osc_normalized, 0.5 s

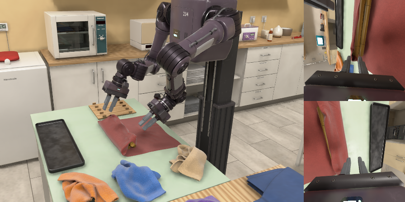R 463 -80 936, 42 -2 -91, 91 0 42, 22. L 353 72 893, 81 0 -59, -59 0 -81, 22. Base. Camera 855 1122 1482, -43 -82 -38, -89 45 2

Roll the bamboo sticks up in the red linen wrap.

[-0.016, -0.210, 0.005, 0.032, 0.318, -0.002, 0.60, 0.000, 0.000, 0.000, 0.000, 0.000, 0.000, 0.61, 0.000, 0.000, 0.000]
